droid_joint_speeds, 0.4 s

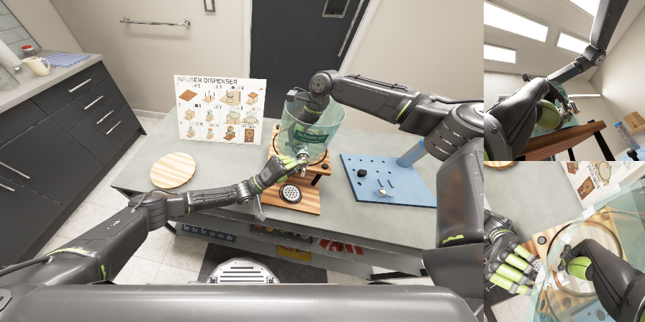R joints 94 37 -99 76 106 -86 17, 481 -202 171, -68 -11 -73, 66 36 -66, 0, tips 37 81 89, 20 49 122, 7 44 74, -10 40 66, -21 39 60. L joints 45 9 -89 75 48 54 -1, 415 -195 176, 33 -94 0, 1 0 -100, 6, tips 15 -32 124, 16 -61 125, 7 -46 62, -10 -43 56, -22 -42 50. Torso joints 458. Base. Head 0 52. Camera 99 -1 601, 62 0 -78, 0 -100 0

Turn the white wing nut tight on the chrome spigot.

[-0.04, -0.06, 0.02, -0.20, 0.00, -0.02, -0.13, 1.00, 0.000, 0.000, 0.000, 0.000, 0.000, 0.000, 0.000, 0.000, 0.000, 0.000, 0.000, 0.000, 0.000, 0.000, 0.000, 0.00, 0.00, 0.00, 0.00, 0.00, 0.00, 0.00, 1.00, 0.000, -0.004, -0.001, -0.001, 0.002, -0.007, 0.000, 0.000, 0.000, 0.000, 0.000, 0.000, 0.000, 0.000, 0.000, -0.001, 0.000, 0.000, 0.000, 0.00, 0.00]
